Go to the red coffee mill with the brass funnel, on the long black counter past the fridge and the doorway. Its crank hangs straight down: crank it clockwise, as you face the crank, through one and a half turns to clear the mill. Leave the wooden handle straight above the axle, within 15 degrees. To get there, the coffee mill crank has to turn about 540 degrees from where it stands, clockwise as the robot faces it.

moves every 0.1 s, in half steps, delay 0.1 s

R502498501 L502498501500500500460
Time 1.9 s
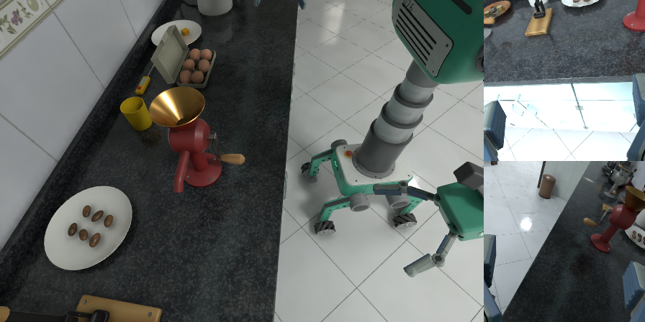C556 R519593446498529404401484497116e575535549 L550607286412547494495503600116e579519343

L491504513501502498460
L472512532502504494460
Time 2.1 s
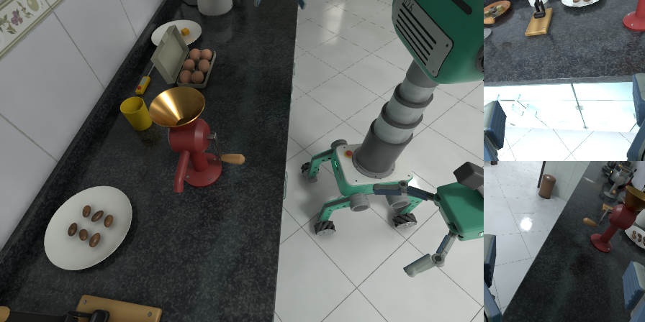C556 R519593446498529404401484497116e575535549 L550607286412547495496503600116e579519343

L454522551502506489500
L441530569502506487500
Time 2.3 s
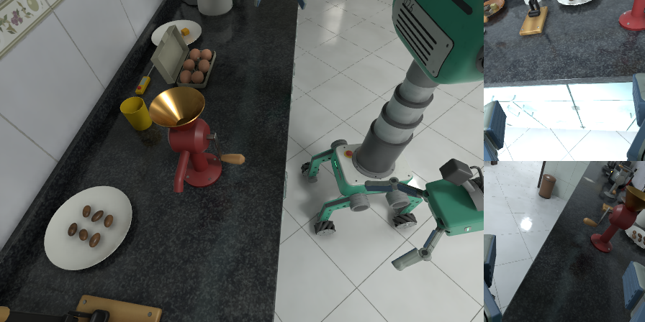C556 R519593446498530404401484497116e575535549 L546609290413549497497502600115e578520346

L435534577501508484460
L434534579501508484481e484522580
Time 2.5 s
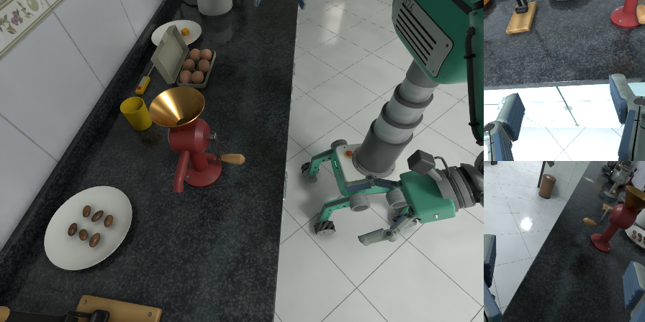C556 R519593446498530404401484497116e575535549 L541611295415552498499502600086e575522353

R504496501 L435534577503508485500e505502551
L436536575502508487500e523482520
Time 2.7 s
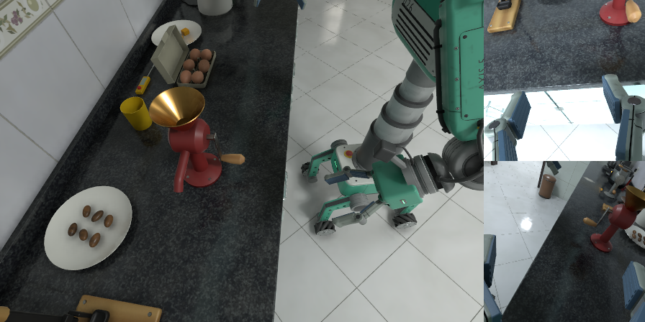C556 R519593446498530404401484497116e575535549 L534615303418557501502502600076e573524362

L436536573502508487500e528476497
L436534573502508487500e521480490
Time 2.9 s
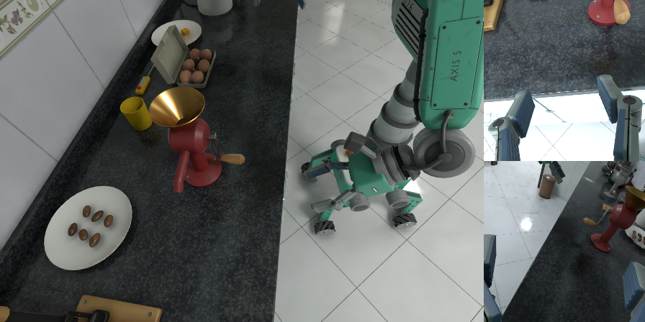C556 R519593446498529404401484497116e575535549 L525620313422562504506501600068e575523365

L435534574502506487500e508490488
L435534574502506487500e495502497
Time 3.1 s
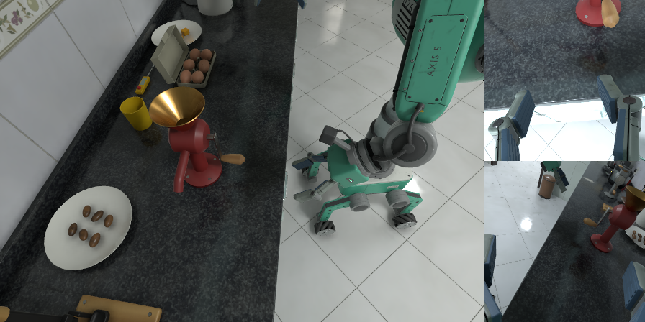C556 R520593446498529404401484497116e575535549 L520623319424565506508500600068e578521364

L433538573502506487500e487512491
L432538570500506488500e479518491
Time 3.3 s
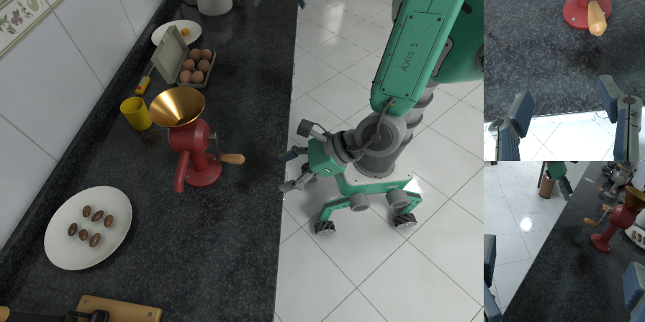C556 R519593446498529404401484497116e575535549 L511628329429570508510499599068e578520364

L431536565499506490500e471526497
L431536558499506490500
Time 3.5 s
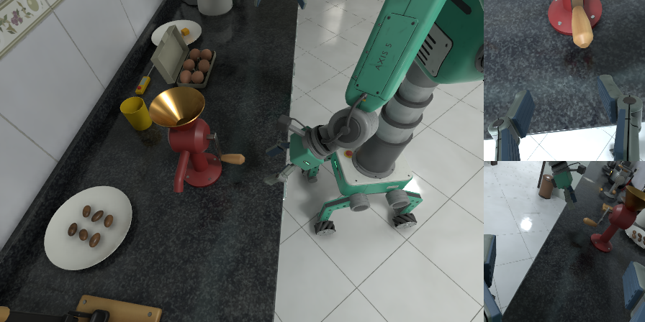C556 R519593446498529404401484497116e575535549 L504633336432572509512499599068e576522363

L433538547499504490500
L438536533498502492500
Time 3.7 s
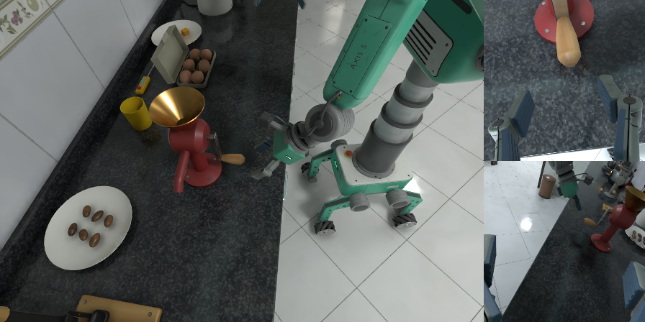C556 R519593446498529404401484497116e575535549 L496637342435575510514499599068e572525364

L445530519498502496500
L451526509498502496500
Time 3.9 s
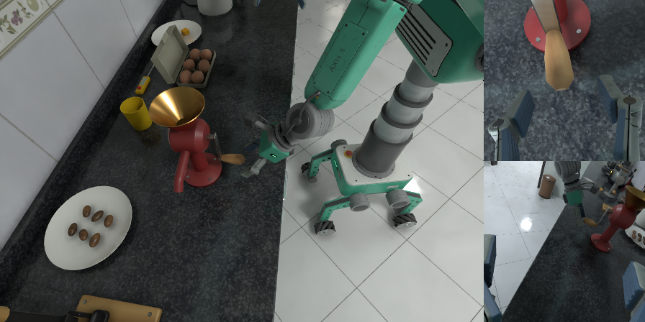C556 R519593446498529404401484497116e575535549 L489641345437577510514499599068e569529363

L461520505
L470514502
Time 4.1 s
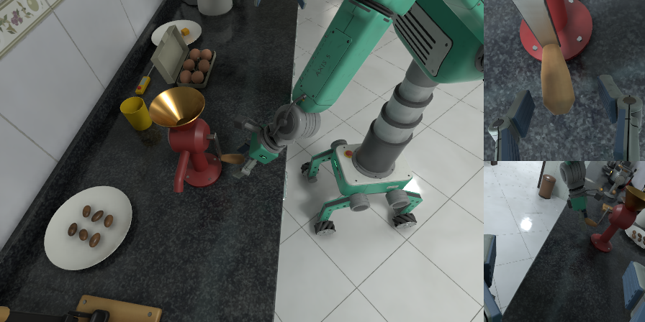C556 R519593446498529404401484497116e575535549 L484643346438578510515500599068e566532361

L484508502500502500500
L494502501
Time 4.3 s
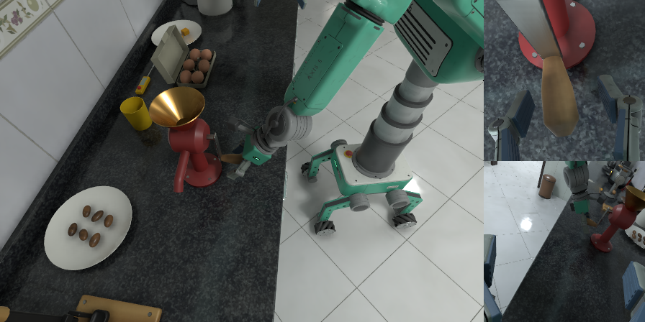C556 R519593446498529404401484497116e575535549 L482645347438578510515500599068e564534360

hold
hold
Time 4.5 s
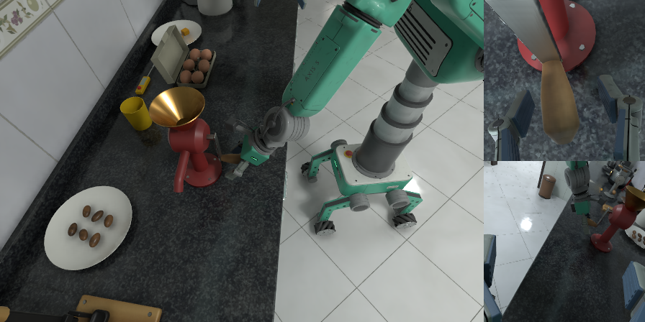C556 R519593446498529404401484497116e575535549 L481645347439578510516500599068e563535359

hold
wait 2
L507496497
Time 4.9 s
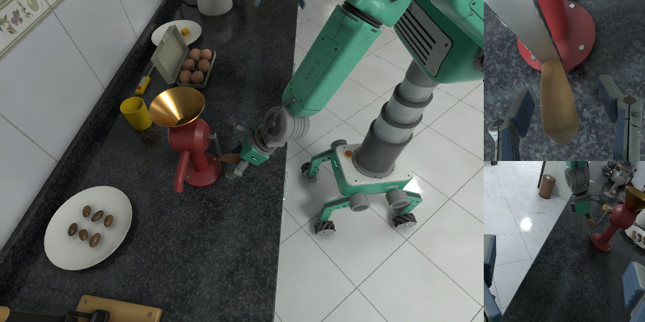C556 R519593446498529404401484497116e575535549 L481645347439578510516500599068e563535359

hold
hold
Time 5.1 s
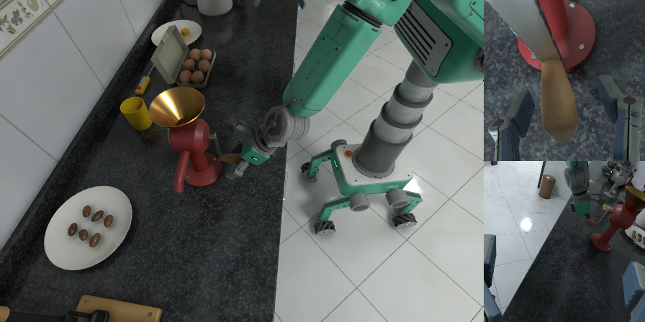C556 R519593446498529404401484497116e575535549 L481645347439578510516500599068e563535359

hold
L489518498500500500460
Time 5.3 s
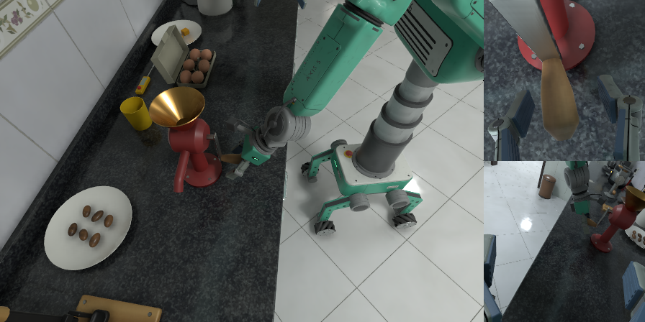C556 R519593446498529404401484497116e575535549 L481645347439578510516500599068e563535359

L478534497500500500460
L481532497498500499460
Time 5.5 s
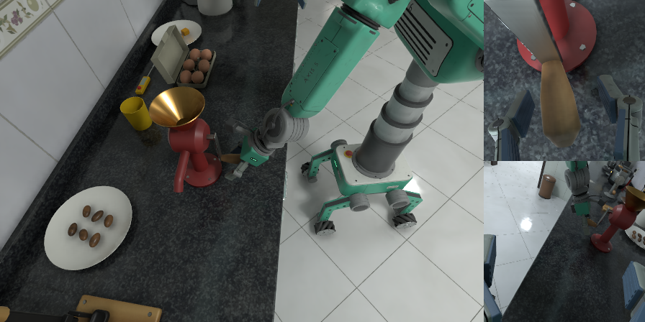C556 R520593446498529404401484497116e575535549 L480646347439578510516500599068e562536359

L490514493
L499498480499500502460e495508475
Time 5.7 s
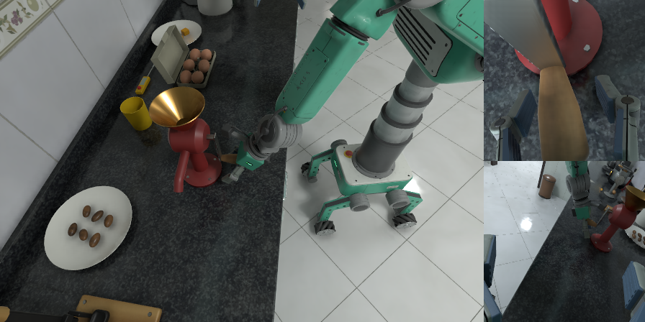C556 R519593446498529404401484497116e575535549 L478650346439579510516500599064e560540359

L499488461501500503460e499500454
L495476442502500501472e504492431
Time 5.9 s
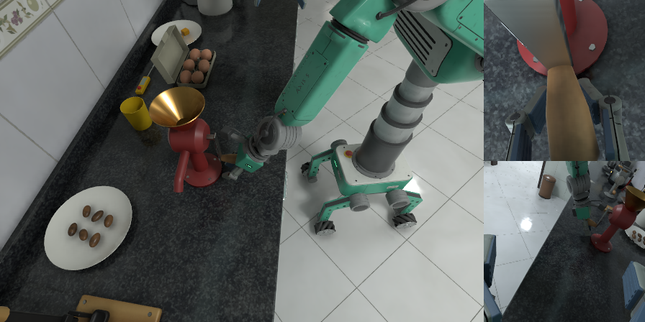C556 R519593446498529404401484497116e575535549 L477651344439578509516501599027e559541357

L495462427e514484416
L494440422501498498500e524474423
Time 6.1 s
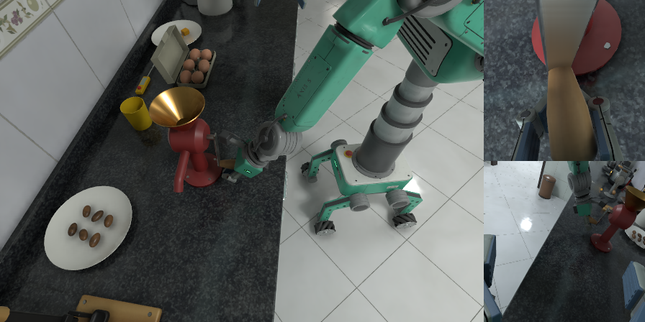C556 R519593447498529404401484497116e575535549 L476648339439578510516501599000e560540352

L499418428501500496500e524470470
L503398445499500494500
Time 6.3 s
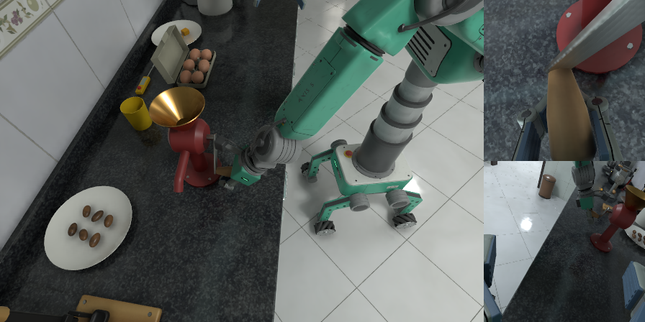C556 R519593446498529404401485497116e575535549 L475643331440579509516500599000e562537344

L509396468500500493500
L510396495498500492500
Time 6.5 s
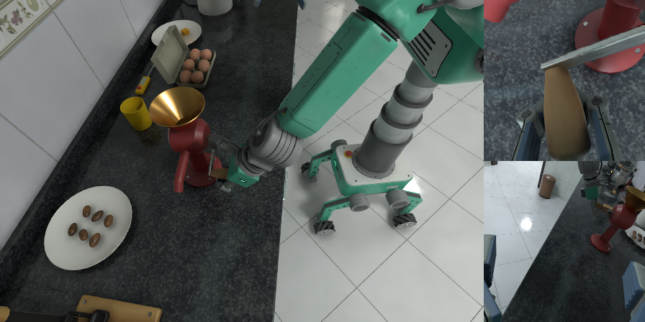C556 R519593446498530404401484497116e575535549 L475633326441581509516501599000e565533345

L512398515499500490500
L513408542499500490500
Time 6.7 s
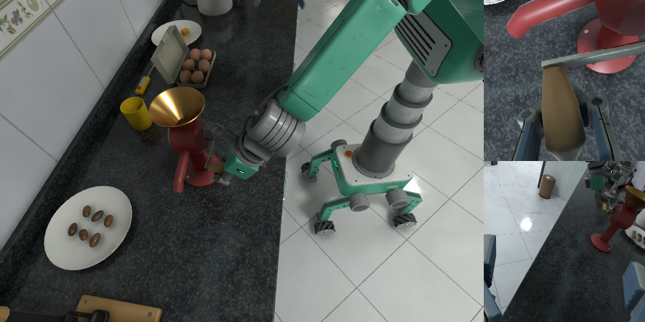C556 R519593446498529404401484497116e575535549 L476626325443582509516501599000e567530352

R504496501 L515422565500500493500
L517442587500500493500e527482561
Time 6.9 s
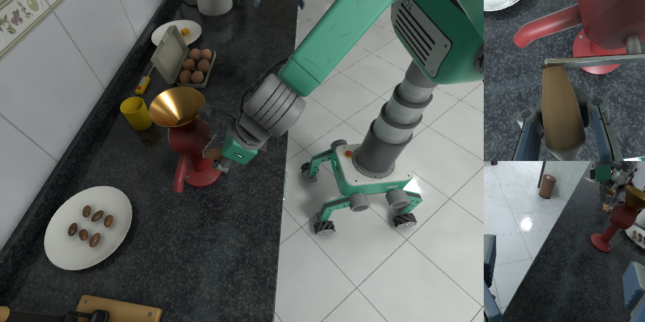C556 R519593446498530404401484497116e575535549 L477615329447584508515501599000e570527361

L518466605500502493500e530480539
L518494612e526482526
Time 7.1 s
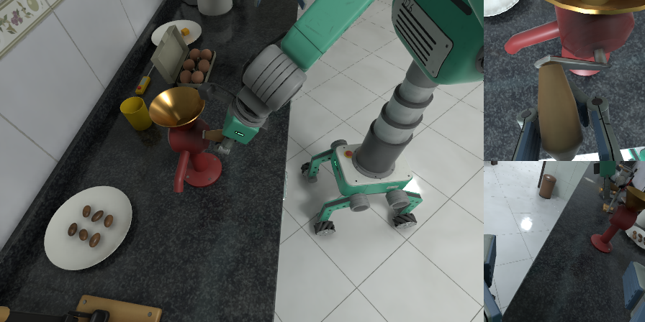C556 R519593445498530405401484497116e575535549 L478609337449585508515500599000e573525367

L514516610499500497500e516492523
L512544606e502506523
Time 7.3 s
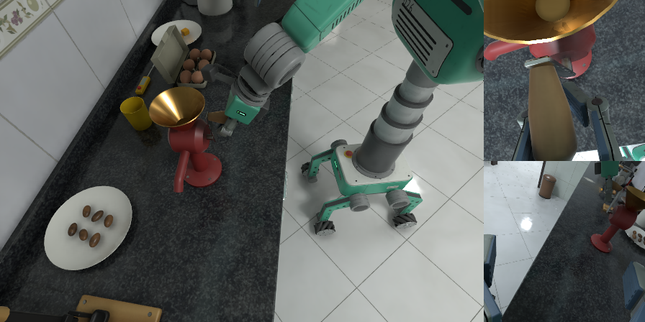C556 R519593446498530404401484497116e575535549 L479608345449586508515500599000e577522370

L510564595499500502500e490514512
L507582576499502504500
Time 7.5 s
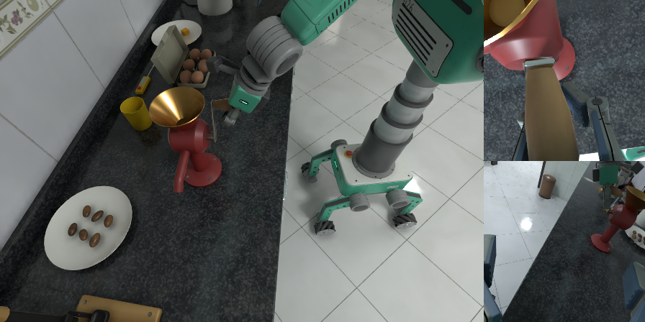C556 R520593446498529404401484497116e575535549 L481613358450586507515500599000e578521372

L503592557501502506500
L499606531502500504500
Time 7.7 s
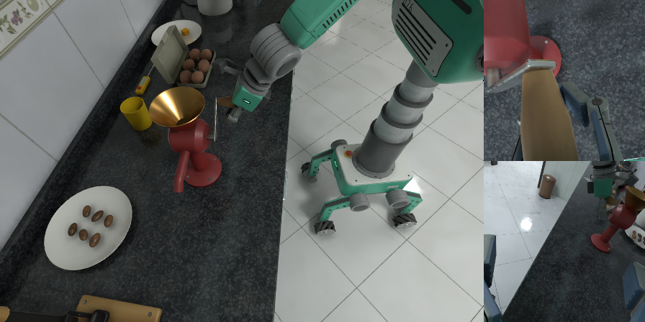C556 R520593446498529404401484497116e575535549 L481620365448585507516501599000e577523372

L491612506504500505500
L487608472506498506500
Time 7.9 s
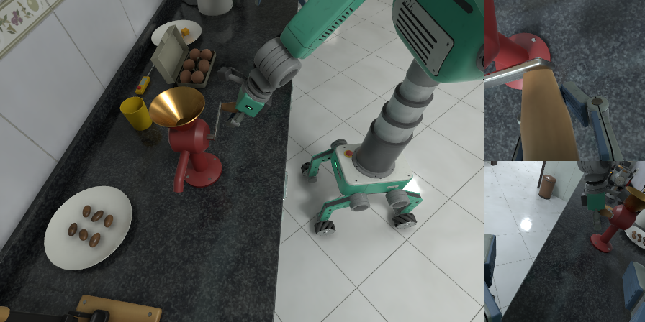C556 R520593447498529404401484497116e575535549 L481630368446584507516502599000e573526370

L485594447506500509500
L485574424505500508500
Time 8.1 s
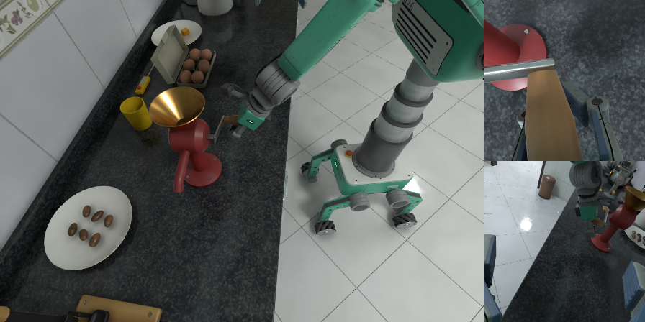C556 R520593447498529404401484497116e575535548 L480640366443582507515502599000e567530359

L488556409505500508500
L490530398503500507500
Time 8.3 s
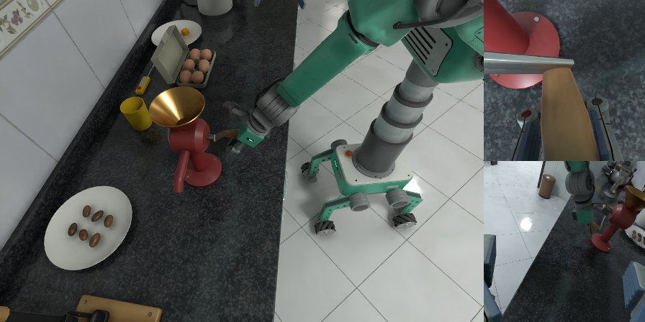C556 R519593446498529404401484497116e575535548 L479648359441580508516502599000e563537341

L491502389504500505500
L493474393
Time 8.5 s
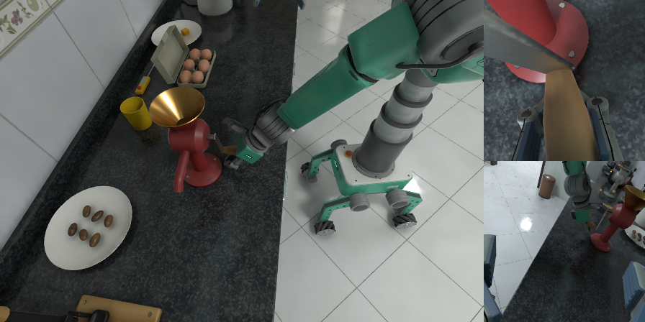C556 R519593446498529404401484497116e575535548 L477651349439579508515502599000e562542329

L494454400
L496434414502502497500
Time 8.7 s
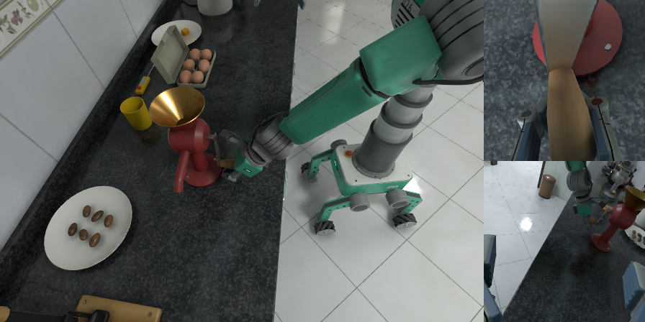C556 R519593446498529404401484497116e575535549 L476649341438578508515501599000e565542322

L500414431502502494500
L503398454500500493500
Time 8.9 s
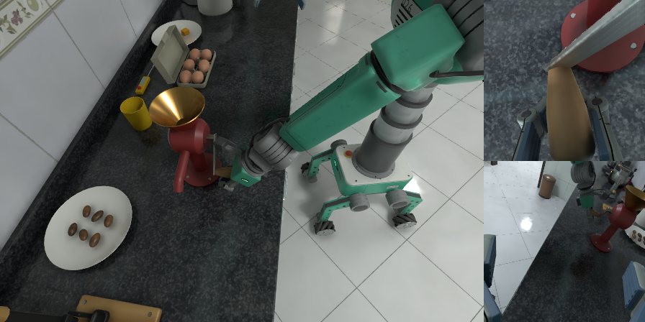C556 R519593446498529404401484497116e575535549 L475642330440579509516501599000e567539322

L506392476500500493500e518446579
L507396500498500492500e517454583
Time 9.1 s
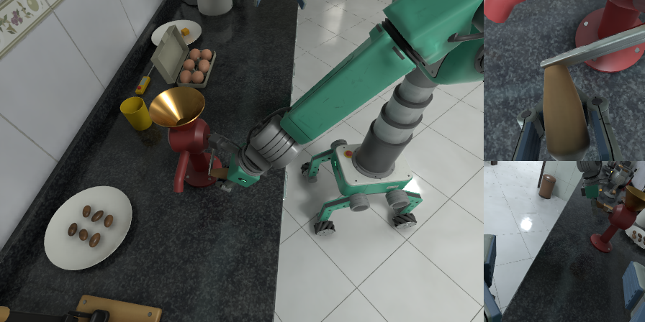C556 R519593446498529404401484497116e575535549 L475632326442581509516500599000e570532329

L508402520499500490500
L513412546499500490500
